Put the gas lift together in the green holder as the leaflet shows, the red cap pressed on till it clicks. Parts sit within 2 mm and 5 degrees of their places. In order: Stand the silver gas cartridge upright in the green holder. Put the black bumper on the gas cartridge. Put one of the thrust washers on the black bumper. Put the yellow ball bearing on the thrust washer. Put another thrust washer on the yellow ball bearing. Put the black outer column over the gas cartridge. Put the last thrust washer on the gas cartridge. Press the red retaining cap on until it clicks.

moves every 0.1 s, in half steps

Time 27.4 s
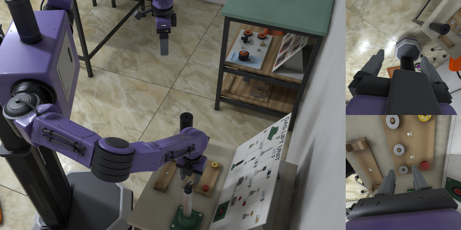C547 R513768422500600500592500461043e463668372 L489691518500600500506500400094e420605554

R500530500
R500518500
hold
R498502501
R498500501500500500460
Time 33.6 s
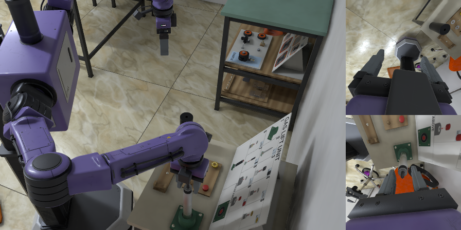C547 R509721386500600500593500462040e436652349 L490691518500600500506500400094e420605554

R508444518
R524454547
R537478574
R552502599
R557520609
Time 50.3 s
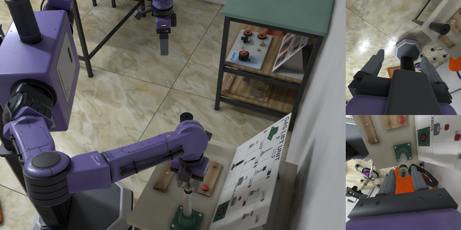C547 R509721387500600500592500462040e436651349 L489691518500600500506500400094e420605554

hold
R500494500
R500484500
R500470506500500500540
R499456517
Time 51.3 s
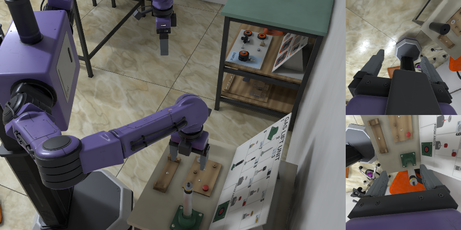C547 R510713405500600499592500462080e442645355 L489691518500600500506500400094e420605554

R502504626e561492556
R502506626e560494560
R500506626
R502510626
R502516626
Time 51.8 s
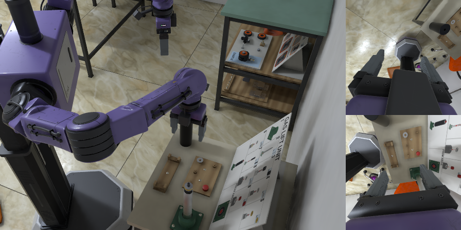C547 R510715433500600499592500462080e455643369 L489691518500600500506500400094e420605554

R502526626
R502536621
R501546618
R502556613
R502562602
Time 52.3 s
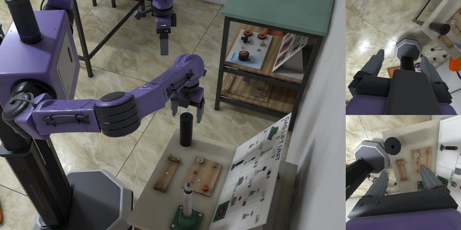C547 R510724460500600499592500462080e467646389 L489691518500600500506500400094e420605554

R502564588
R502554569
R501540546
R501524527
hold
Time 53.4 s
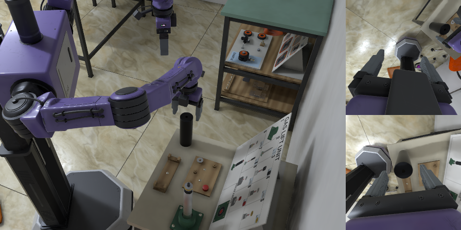C547 R510737472500600500592500462080e472655403 L489691518500600500506500400094e420605554

R500568500
R500560500
R500546500
R500532500
R498518501
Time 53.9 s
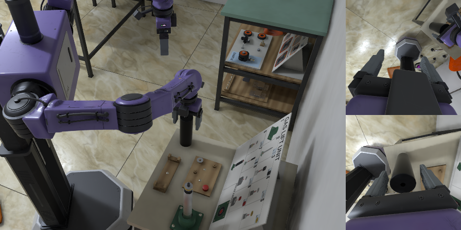C547 R510750472500600500592500462080e473662405 L489691518500600500506500400094e420605554

hold
hold
R500500500500500500460
R500500500500500500460
R500500500500500500460
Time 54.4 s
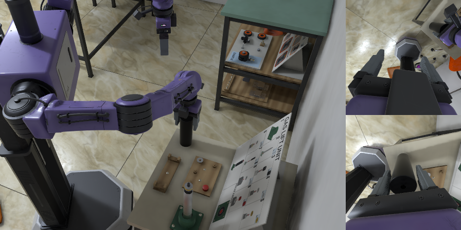C547 R510751472500600500592500462050e473663405 L489691518500600500506500400094e420605554

R500500500500500500460
R500500500500500500490
R500500500500500500490
R500500500500500500490
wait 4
R500488500
R499472498
R501440496
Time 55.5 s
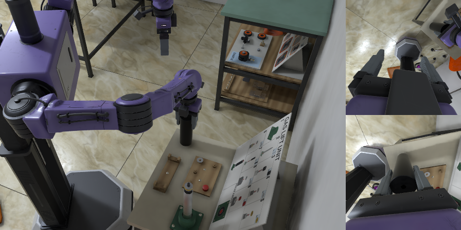C547 R511748472500600500592500462050e473662404 L490691518500600500506500400094e420605554

R500414487
R500392468
R498384448
R498388425
R498398410
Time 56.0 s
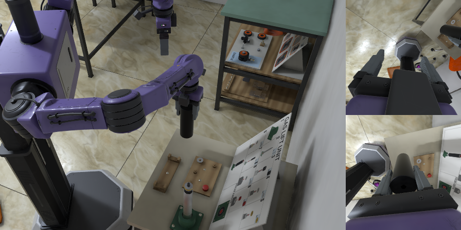C547 R510725462501600500592500462050e469649395 L490691518500600500506500400094e420605554

R498408399501500502500
R497412396
R499412395
R499412395
R499412395
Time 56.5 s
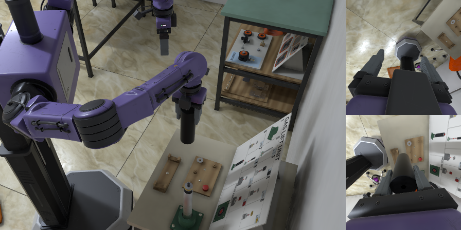C547 R510706439500600501593500462050e459640376 L490691518500600500506500400094e420605554

R497412396
R497414396
R498416393
R498426387
R498440379
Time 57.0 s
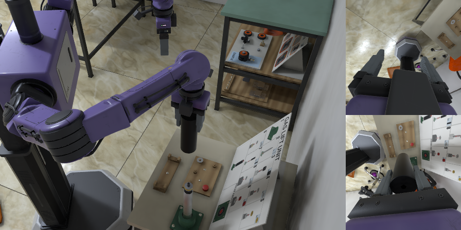C547 R510688415500600501593500462050e446635364 L490691518500600500506500400094e420605554

R498460372
R499478370
R498496379
R497508396
R498518431
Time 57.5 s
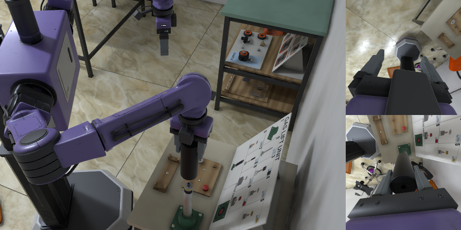C547 R510686389500600501593501462050e435638354 L489691518500600500506500400094e420605554

R500522462
R500518487
hold
hold
hold
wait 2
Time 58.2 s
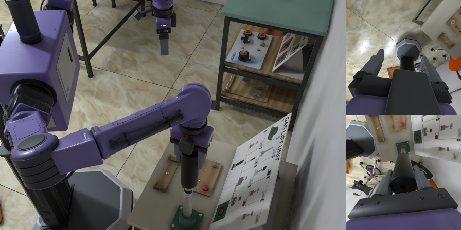C547 R510689386500600500593500462050e433640352 L489691518500600500506500400094e420605554

R497506499
R497518497
R497534497
R497546499
R498552501
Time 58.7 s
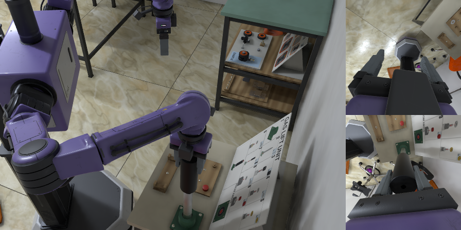C547 R509696386500600500593500462050e433643351 L489691518500600500506500400094e420605554

R498556501
R501558502
R499566503
R498576501
R498586501
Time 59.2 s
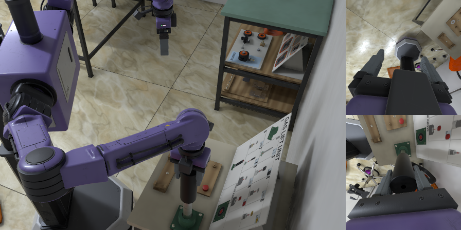C547 R509711386500600500593500462050e434648349 L489691518500600500506500400094e420605554

R498588501
R500584500
R498566501
R498546501
R498526501
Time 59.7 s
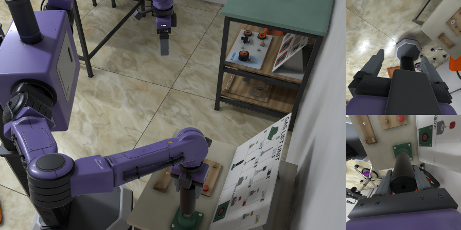C547 R509727386500600500592501462050e437653349 L490691518500600500506500400094e420605554

R498518501
R500514500
R500512500
R500510500
R498508501
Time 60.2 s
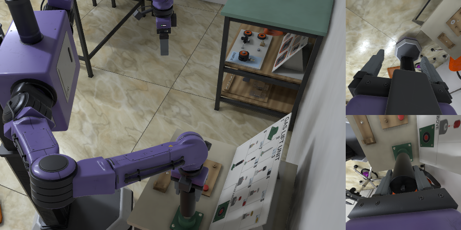C547 R509731386500600500593500462050e437654349 L490691518500600500506500400094e420605554

R498504501
hold
R500500500
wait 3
R500502500500500500518
hold
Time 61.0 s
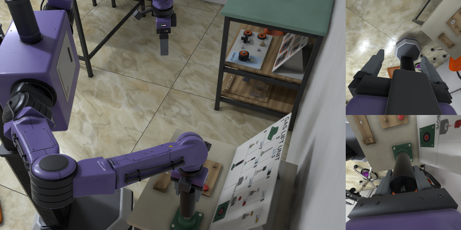C547 R509731386500600500593500462050e438654349 L489691518500600500506500400094e420605554

hold
hold
R498492501
R498480501
R500458500
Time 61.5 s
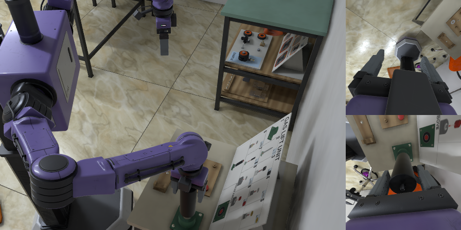C547 R509730386500600500593500462068e437654349 L489691518500600500506500400094e420605554

R500430500
R502416506500500500490
R503416516
R508436542
R516466575
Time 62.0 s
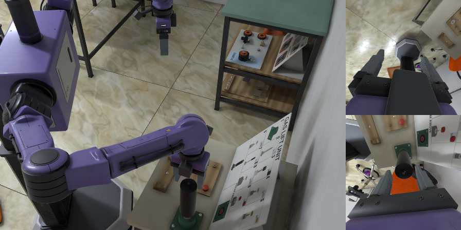C547 R510714389500600500593500462058e436648350 L489691518500600500506500400094e420605554

R523494602
R529516619
R530534623
R526554618
R523574608
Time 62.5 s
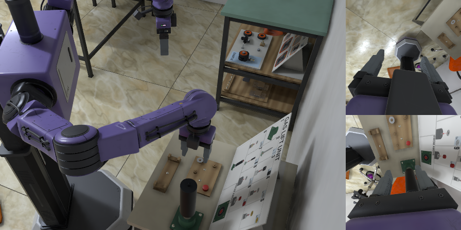C547 R516718413499600499593500462058e451645363 L489691518500600500506500400094e420605554

R521590596
R521600588
R520604584
R520606584
R520606584
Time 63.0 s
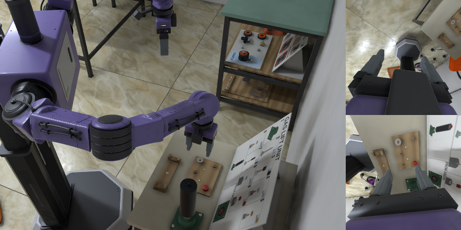C547 R520739433499600499592501462058e465654379 L489691518500600500506500400094e420605554

R517604577
R514600563
R510586543
R508566523
R503542508
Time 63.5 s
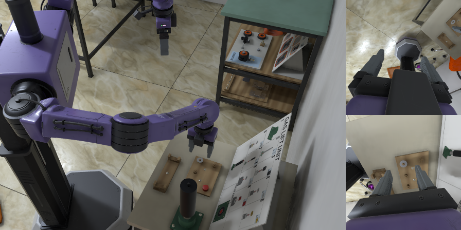C547 R523759446499600500593501462058e471667392 L490691518500600500506500400094e420605554

R500520500501500497500
hold
hold
R500500500
hold
R500506500500500500484
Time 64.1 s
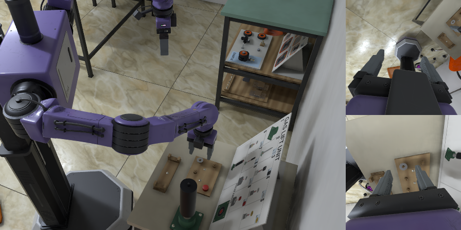C547 R523762446500600500593500462058e471668392 L489691518500600500506500400094e420605554

R500516500
R500528500
R500540500
R500542500
R500538500
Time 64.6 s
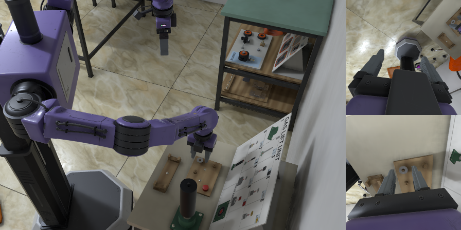C547 R523768446500600500593500462042e472672394 L489691518500600500506500400094e420605554

R500524500
hold
hold
R500500500
R500500500500500500460
